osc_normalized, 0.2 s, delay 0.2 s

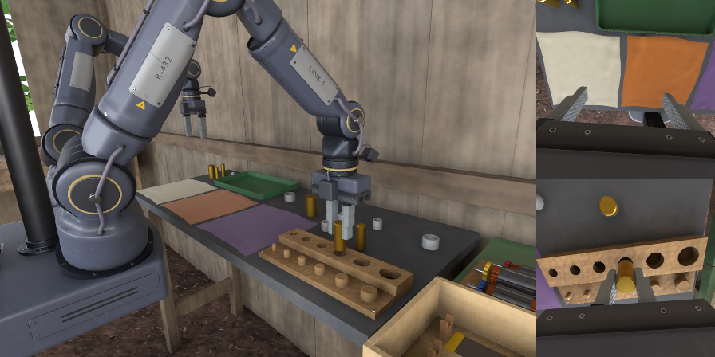R 451 -367 82, 0 0 -100, 0 -100 0, 26. L 478 321 233, 0 0 -100, 0 -100 0, 110. Base. Camera -17 -752 359, 58 77 -26, 79 -62 -6

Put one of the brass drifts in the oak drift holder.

[0.004, -0.001, -0.004, 0.000, 0.000, 0.000, 0.61, 0.000, 0.000, 0.000, 0.000, 0.000, 0.000, -1.00, 0.000, 0.000, 0.000]
